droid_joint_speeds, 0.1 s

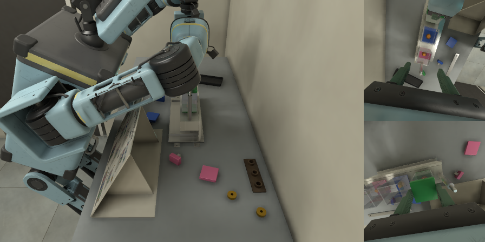R joints 140 1 -94 89 -68 87 -93, 417 80 221, 0 0 -100, 1 -100 0, 57. L joints 150 52 -89 110 118 -106 -27, 417 251 322, 1 -1 -100, -100 -1 -1, 68. Torso joints 395. Base. Camera 389 -760 690, 0 80 -60, 100 0 0

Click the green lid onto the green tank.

[-0.02, 0.01, -0.02, 0.01, -0.02, -0.02, 0.00, 0.58, 0.00, 0.00, 0.00, -0.01, 0.00, 0.00, 0.00, 0.38, 0.000, 0.000, 0.000, 0.00]
